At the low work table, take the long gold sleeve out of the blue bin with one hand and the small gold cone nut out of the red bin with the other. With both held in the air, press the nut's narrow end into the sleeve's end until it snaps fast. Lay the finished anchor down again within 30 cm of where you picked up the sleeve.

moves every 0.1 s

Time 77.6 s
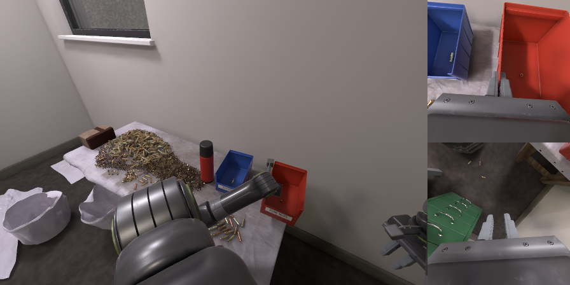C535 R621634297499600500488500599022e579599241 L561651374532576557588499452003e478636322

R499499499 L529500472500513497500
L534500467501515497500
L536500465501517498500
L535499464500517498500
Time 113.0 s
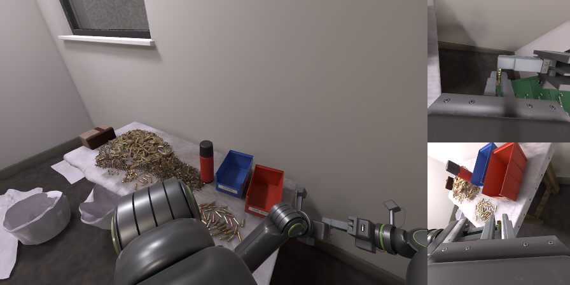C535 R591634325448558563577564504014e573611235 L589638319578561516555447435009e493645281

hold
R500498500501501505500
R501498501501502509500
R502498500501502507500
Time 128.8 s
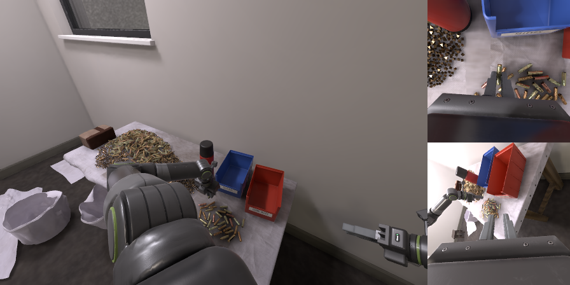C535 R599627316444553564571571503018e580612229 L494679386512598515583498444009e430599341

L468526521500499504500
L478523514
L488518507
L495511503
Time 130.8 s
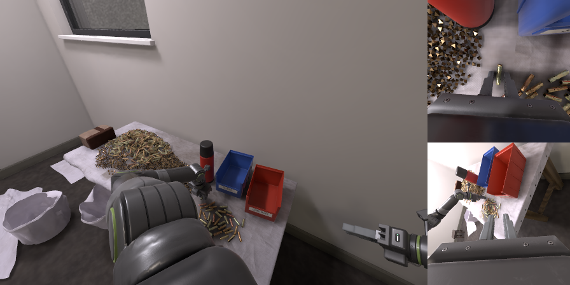C535 R599627316444553564571571503018e580612229 L486690392510598515583500445020e432605338

L499493499
L500486499
L500475499
L499466500
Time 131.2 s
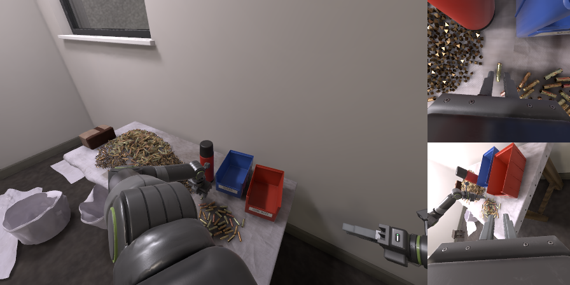C535 R599627316444553564571571503018e580612229 L486684392510598515583500445020e430600340

L499461500
L500463499
L500472498
L500482499
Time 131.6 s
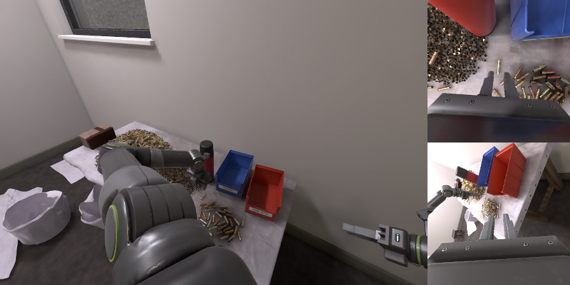C535 R599627316444553564571571503018e580612229 L486670392510598515583500445020e427583346

L500491499
hold
L499499499
hold
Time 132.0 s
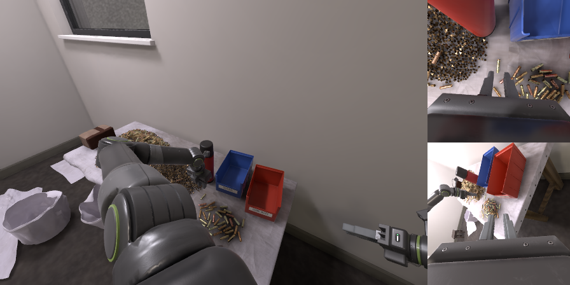C535 R600627316444553564571571503018e580612229 L486668392510598515583500445020e426580347

hold
hold
hold
hold
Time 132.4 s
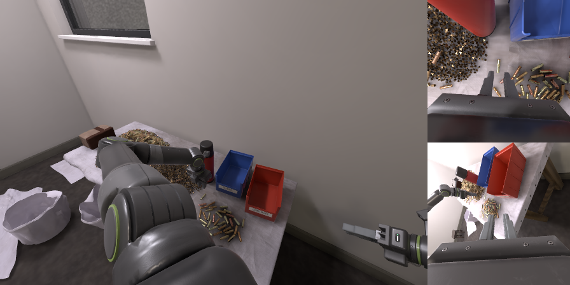C535 R599627316444553564571571503018e580612229 L486668392510598515583500445020e426580347

hold
hold
hold
hold
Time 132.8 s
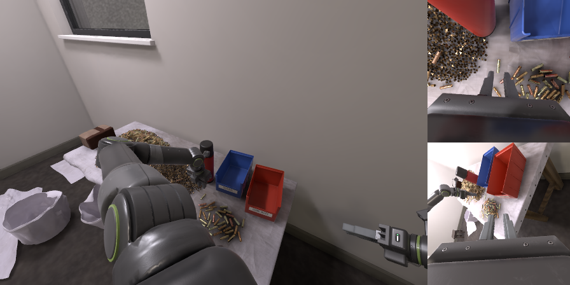C535 R599627316444553564571571503018e580612229 L486668392510598515583500445020e426580347

done
